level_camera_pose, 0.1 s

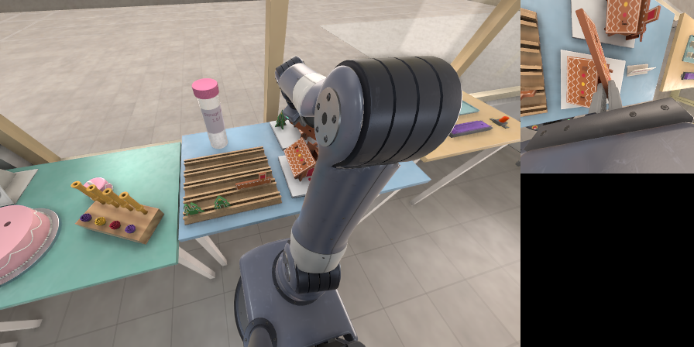R 165 400 544, 38 87 32, 67 -50 55, 7. Base. Head -14 53. Camera 668, 0 80 60, 100 0 0
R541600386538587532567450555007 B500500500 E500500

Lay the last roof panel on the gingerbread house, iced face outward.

R549600383548583528571444542005
